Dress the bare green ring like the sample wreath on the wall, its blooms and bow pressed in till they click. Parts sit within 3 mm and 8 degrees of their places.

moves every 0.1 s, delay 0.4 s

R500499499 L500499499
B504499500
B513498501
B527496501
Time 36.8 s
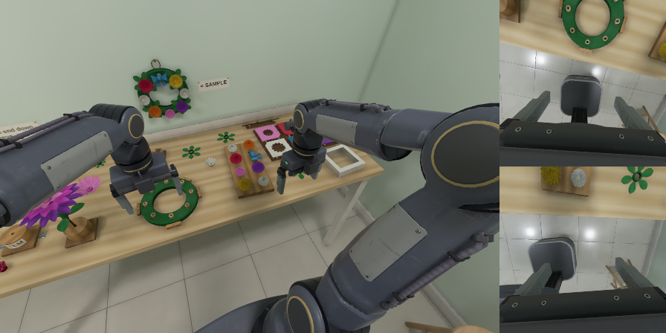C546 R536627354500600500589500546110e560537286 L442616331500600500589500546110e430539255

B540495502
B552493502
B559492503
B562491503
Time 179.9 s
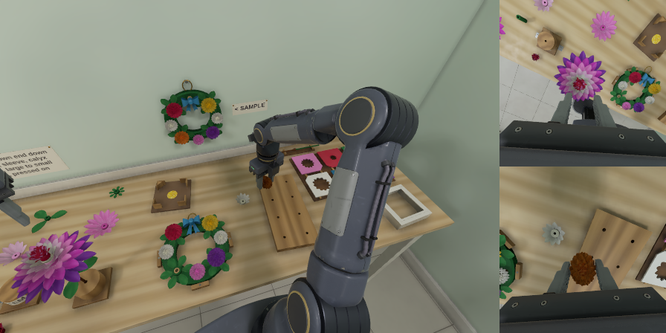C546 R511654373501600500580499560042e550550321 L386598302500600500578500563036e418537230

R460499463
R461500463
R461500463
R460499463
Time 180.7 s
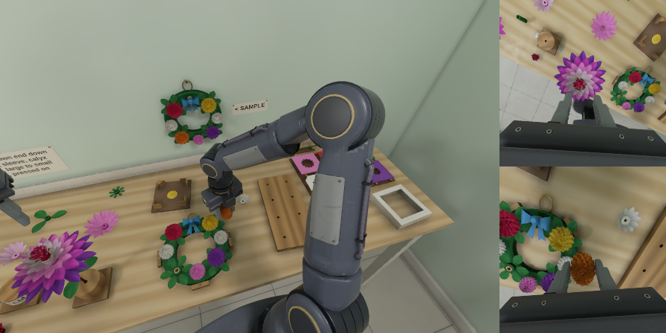C546 R480654344500600500580500560040e537546318 L386598302500600500578500563036e418537230

R460499463e467504496
R463500465
R466502468
R474505475
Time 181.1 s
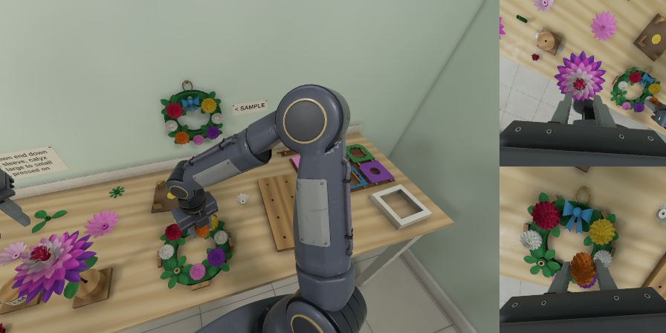C546 R461654327501600500580500560040e522547318 L386598302500600500578500563036e418537230

R483506483
R492504492
hold
R501500500
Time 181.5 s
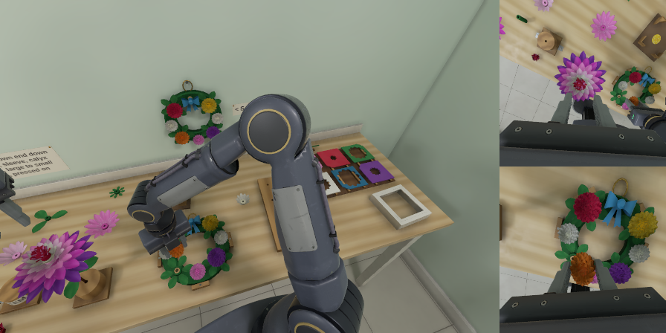C546 R447655314501600500580500560040e509549315 L387598302500600500578500563036e418537231

hold
hold
hold
R502499500
hold
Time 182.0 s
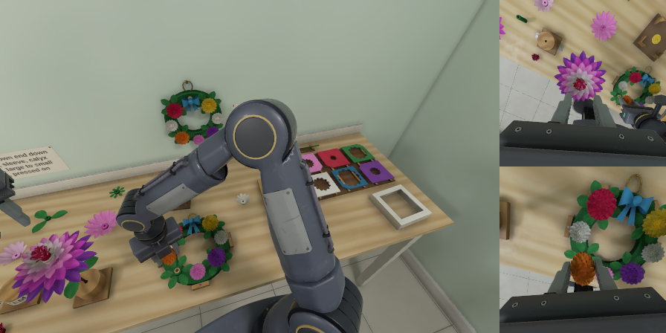C546 R444656312500600500580500560040e506550315 L387598302500600500578500563036e418537230

R502500500
hold
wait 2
R504507496
R506515492501499500500
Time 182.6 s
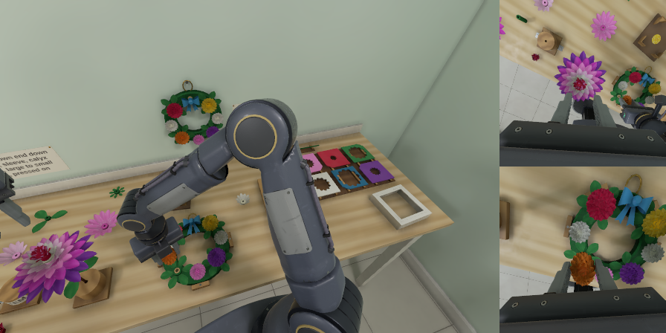C546 R444656312500600500580500560040e507550315 L387598302500600500578500563036e418537231

R507520491
R505521493
R504520496
R502516497
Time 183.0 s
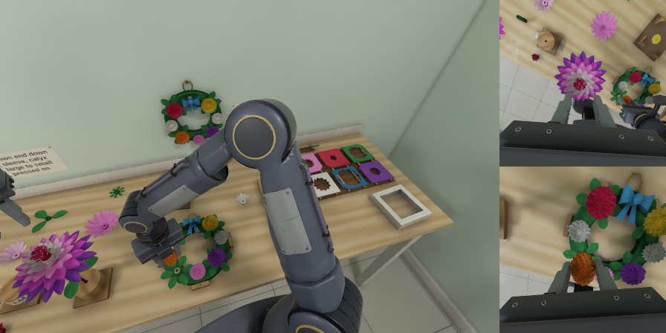C546 R446660311500600500580500561040e505551315 L387598302500600500578500563036e418537230

R501513499500500501507
R501511500500500500507
R501508500500500500507
R501507500500500500507
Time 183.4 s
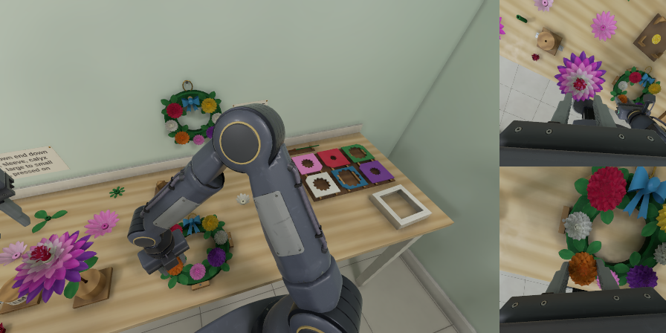C546 R447668309500600500579499561046e501553315 L387598302500600500578500563036e418537231

R501505500500500500507
R501504500500500500507
R501504500500500500507
hold
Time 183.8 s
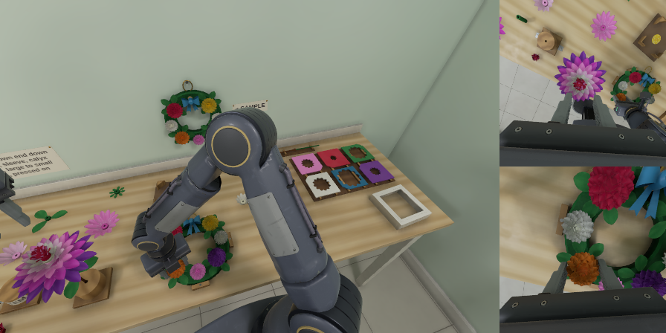C546 R447672309500600500579500561051e499554316 L387598302500600500578500563036e418537231

R501503500500500500507
hold
hold
R502499500
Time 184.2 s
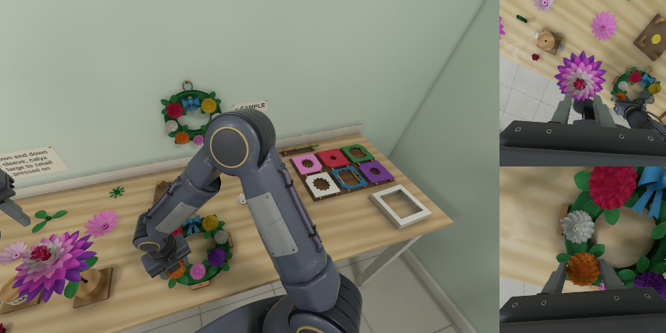C546 R446672309500600500579500561054e498555316 L386598302500600500578500563036e418537231

R502495500
hold
R501496499
hold
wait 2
